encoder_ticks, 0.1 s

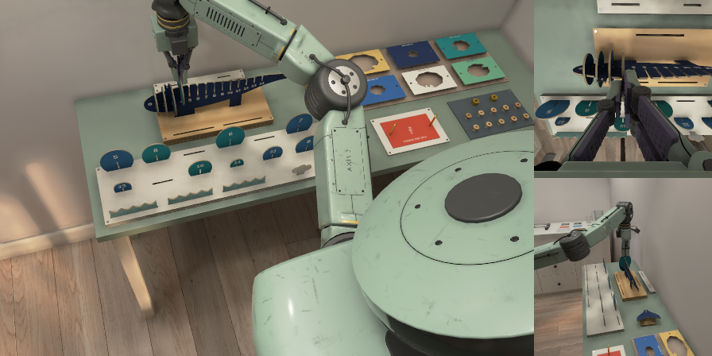R joints 22 106 -81 69 101 -104 -131, 812 139 157, 0 -1 -100, 0 -100 1, 2. Torso joints 555. Base. Camera 48 266 971, 47 -24 -85, -31 -94 9
2303,3251,1127,2833,3200,864,562,2,555,0,0,2048

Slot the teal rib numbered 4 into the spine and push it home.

2310,3230,1121,2852,3188,878,569,0,555,0,0,2048
